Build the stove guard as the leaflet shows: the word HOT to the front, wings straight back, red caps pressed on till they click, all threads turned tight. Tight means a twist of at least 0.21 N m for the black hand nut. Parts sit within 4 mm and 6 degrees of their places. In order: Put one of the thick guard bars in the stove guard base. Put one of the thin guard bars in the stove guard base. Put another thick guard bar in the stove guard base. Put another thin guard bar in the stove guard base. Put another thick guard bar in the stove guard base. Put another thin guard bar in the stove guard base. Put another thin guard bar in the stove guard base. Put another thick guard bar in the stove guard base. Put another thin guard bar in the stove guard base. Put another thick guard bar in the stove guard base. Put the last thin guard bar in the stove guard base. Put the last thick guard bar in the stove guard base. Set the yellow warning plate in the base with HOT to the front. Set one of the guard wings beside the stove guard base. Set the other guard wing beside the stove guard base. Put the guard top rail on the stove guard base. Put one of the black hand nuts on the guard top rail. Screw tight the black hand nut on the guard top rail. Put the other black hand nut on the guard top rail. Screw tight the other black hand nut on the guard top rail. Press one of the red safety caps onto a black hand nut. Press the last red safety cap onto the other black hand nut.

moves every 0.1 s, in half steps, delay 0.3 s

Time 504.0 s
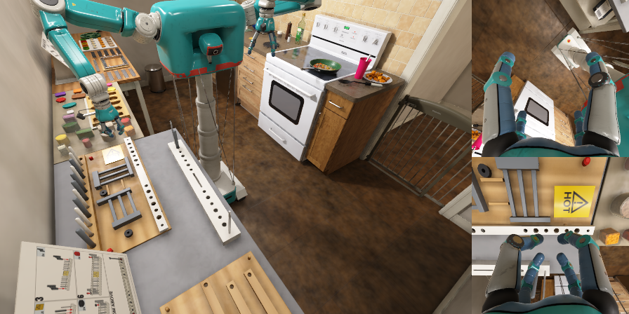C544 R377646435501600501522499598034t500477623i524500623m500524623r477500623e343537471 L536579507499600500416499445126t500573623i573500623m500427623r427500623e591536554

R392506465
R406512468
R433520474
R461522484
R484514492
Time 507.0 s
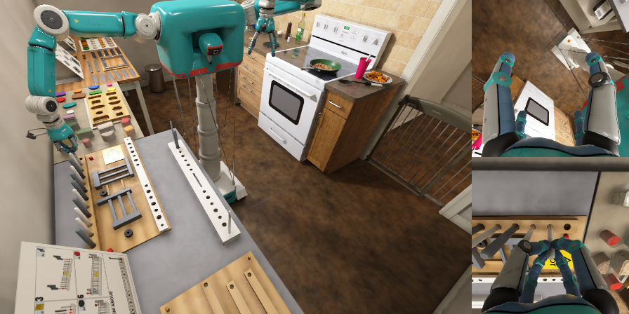C544 R332659419500600500522500598007t500490622i511500622m500511623r490500622e343550465 L536579507499600500416499445126t500573623i573500623m500427623r427500623e591536554

R503438503
R512432508
R546454528
R584482545e498464531
R609498543e498482520
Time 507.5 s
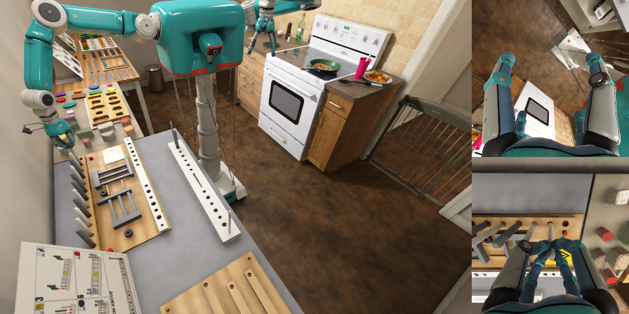C544 R332653419500600500522500598007t500490622i511500622m500511623r490500622e342544468 L536579507499600500416500445126t500573623i573500623m500427623r427500623e591536554

R620502532
R623504525
R624506522
R625506519
R625506519
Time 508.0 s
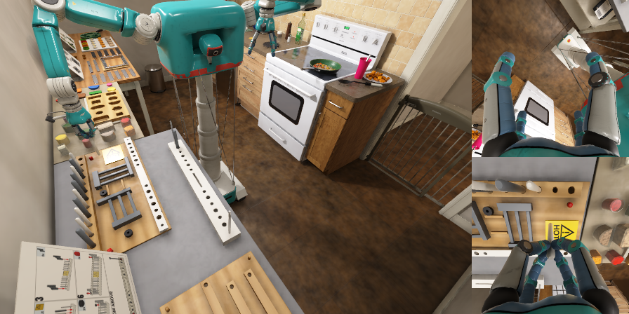C544 R355645428500600500522500598007t500490622i511500622m500511623r490500622e342536473 L536579507499600500416500445126t500573623i573500623m500427623r427500623e591536554

R625506519
R625504519497502499500
R625504519
R626504521
R624506522e561570433
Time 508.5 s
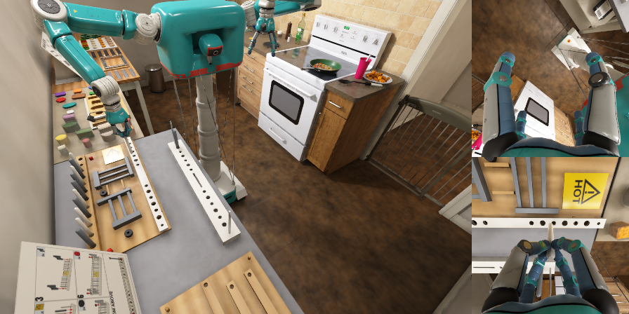C544 R390647434500600501521499598007t500490622i511500622m500511623r490500622e345546464 L536579507499600500416499445126t500573623i573500623m500427623r427500623e591536554

R620506522e575568436
R605508528e574560448
R589510537
R564506534t500510494i489499494r511499494
R541504526
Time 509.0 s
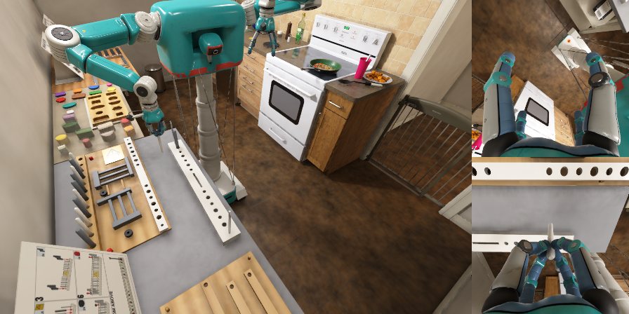C544 R424649440500600500522500598007t500490622i511500622m500511623r490500622e359564447 L536579507500600500416499445126t500573623i573500623m500427623r427500623e591536554

R521502515
hold
R498498501
hold
hold
